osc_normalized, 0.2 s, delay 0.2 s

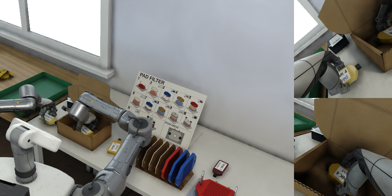R 668 96 40, 6 24 -97, 96 -26 0, 66, tips 12 10 134, 25 92 136, 7 91 135, -11 91 131. L 694 320 30, 0 0 -100, -97 23 0, 47, tips 13 -19 134, 25 -81 136, 7 -82 135, -11 -82 131. Base. Camera -643 -567 1152, 82 21 -53, 29 -95 8

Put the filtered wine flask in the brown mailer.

[-0.021, -0.008, 0.264, -0.014, -0.004, 0.000, -0.27, 0.000, 0.000, 0.000, 0.000, 0.000, 0.000, 0.000, 0.000, 0.000, 0.000, 0.000, 0.000, -0.012, -0.138, 0.236, 0.000, 0.000, 0.000, 0.39, 0.000, 0.000, 0.000, 0.000, 0.000, 0.000, 0.000, 0.000, 0.000, 0.000, 0.000, 0.000, 0.000, 0.000, 0.000]
